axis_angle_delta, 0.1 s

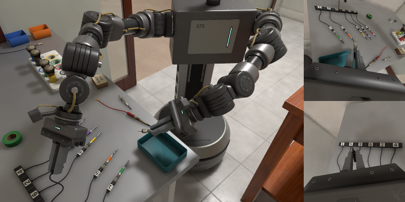R 774 -547 116, 63 -26 -73, -50 -86 -11, 10. L 638 -284 97, 3 -84 -54, -98 -14 17, 7. Camera 1113 -308 645, -74 2 -67, 3 100 0

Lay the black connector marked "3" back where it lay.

right position: -2.4 2.8 -2.2; rotation: 0.37 0.91 -0.17 9.4; gripper: 0.0
left position: 0.0 0.0 0.0; gripper: 0.0
